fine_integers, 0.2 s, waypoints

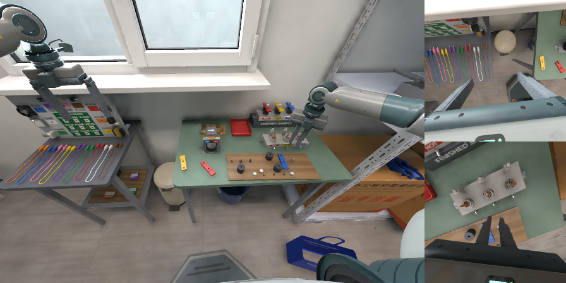R 583 -480 89, 1 -1 -100, -59 -81 0, 22. L 625 394 293, 0 0 -100, 0 -100 0, 128. Base. Camera 136 -10 592, 70 -8 -71, -12 -99 0
58305,-48041,8934,29845,-9710,146,2174,62534,39379,29291,-31408,4,24,12800,0,0,0

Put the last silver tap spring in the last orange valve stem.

53596,-46900,6631,29881,-9729,45,2174,62547,39396,29275,-31416,4,23,12800,-5,12,2
